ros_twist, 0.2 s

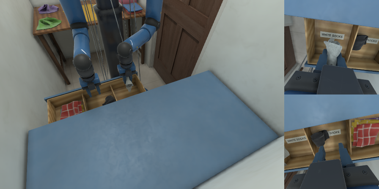R 294 -243 806, 0 0 -100, 0 -100 0, 40. L 275 -34 803, 0 0 -100, -6 -100 0, 26. Base. Camera 850 -210 1444, -55 27 -79, 41 91 2

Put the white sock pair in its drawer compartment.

right_twist: {linear: {x: 0.000, y: 0.000, z: 0.000}, angular: {x: 0.00, y: 0.00, z: 0.00}}
right_gripper: {position: 0.040}
left_twist: {linear: {x: -0.013, y: -0.039, z: -0.111}, angular: {x: -0.01, y: 0.00, z: 0.22}}
left_gripper: {position: 0.026}
cmd_vel: {linear: {x: 0.000, y: 0.000}, angular: {z: 0.00}}
